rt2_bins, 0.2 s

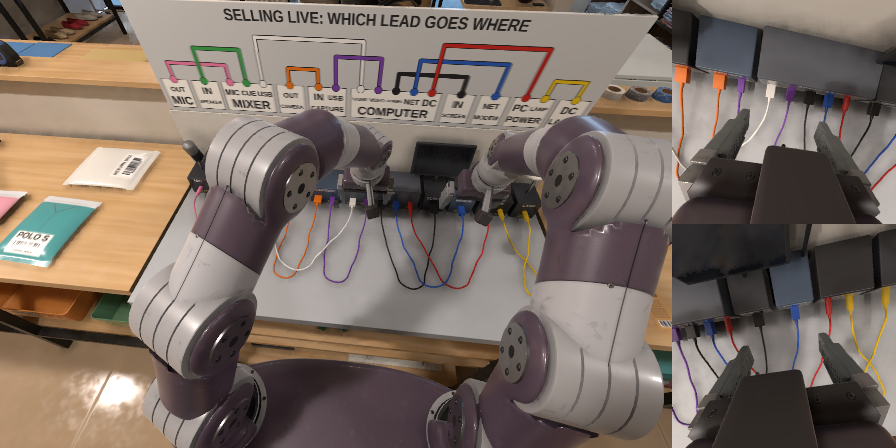R 533 -248 110, 33 0 -94, 1 -100 0, 94. L 533 -6 110, 37 -1 -93, 0 -100 1, 94. Base. Camera 18 7 651, 61 7 -79, 11 -99 0

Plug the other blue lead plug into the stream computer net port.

0 115 137 139 129 121 128 0 116 161 139 129 122 127 1 128 128 128
